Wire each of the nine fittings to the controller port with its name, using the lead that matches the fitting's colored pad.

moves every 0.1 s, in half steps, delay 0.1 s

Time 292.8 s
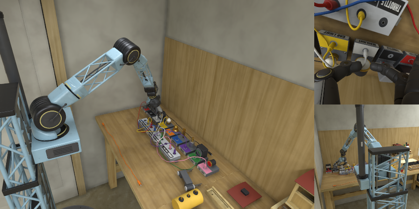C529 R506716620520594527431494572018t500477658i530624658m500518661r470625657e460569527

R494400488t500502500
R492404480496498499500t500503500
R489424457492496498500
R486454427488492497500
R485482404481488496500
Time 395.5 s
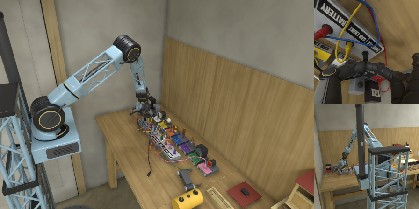C529 R483725613508593536406494535000t500486658i530618663m500506661r470617663e462567522

Ri500499501m500491494r500498501
Rt500506497i500499501m500491494
R500498500t500503498i500501499m500496496r500502499
R500500500t500497499i500504496m500505498r500507495
Rt500493500i500508493m500511499r500508494
Rm500511499r500505495
R498498498t500494500r500504496
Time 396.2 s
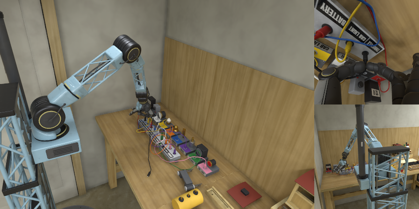C529 R483725614508593536406494535007t500483658i530622659m500513660r470622660e462567522

R499496496t500495499
R500478492r500503497
R499456487
R496430483t500499500
R496414483r500503497
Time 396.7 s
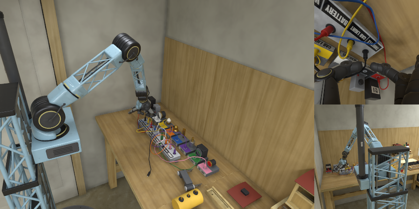C529 R483719612508593536406494535018t500478657i530624657m500518660r470620661e461561517

R497402485t500500501
R500402484498500500500t500502500r500503497
R505420462494500499500t500502500r500503497
R508446436490498498500t500502500r500503497
R516478411482498498500r500503497
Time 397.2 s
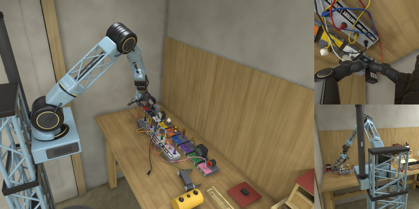C529 R483697605509594534406497535017t500479657i530625657m500519660r470618663e457548502

R519500398474496496500r500503497
R520514396470496497500r500504496
R520520396467494499500
R522522394465494500500r500506495
R522522394463492502500
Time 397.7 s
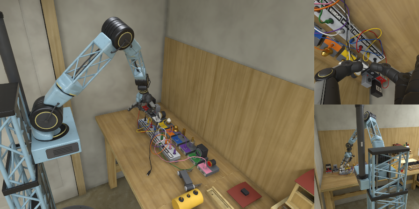C529 R488698579510599513405506531016t500479658i530625657m500519660r470615665e457544496

R520522396460492503500
R520522396460492505500r500505496
R520522396461492508500r500505496
R519522398461494510500r500505496
R519522400460496511500r500504496
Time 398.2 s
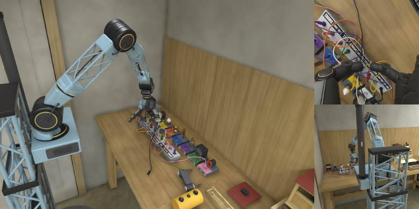C529 R493703552506598482403510521016t500479658i530625657m500519660r470621660e461547495

R521522400462496514500r500503497e536540504
R521522400462498516500e541544501
R522522396463500518500e541548501
R519522398465500521500
R519522398466502521500
